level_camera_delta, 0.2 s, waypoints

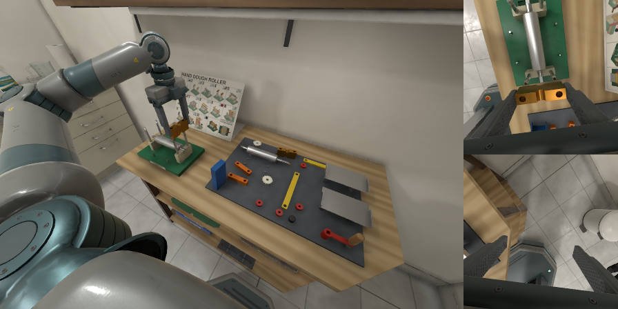R 560 361 9, 0 100 0, 29 0 -96, 128. L -211 346 512, 1 100 -1, 50 1 86, 88. Base. Head 29 44. Camera 546, 0 70 72, 100 0 0

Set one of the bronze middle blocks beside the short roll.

R500500500500500500500 L489500506501498501490 B500500500 E500500
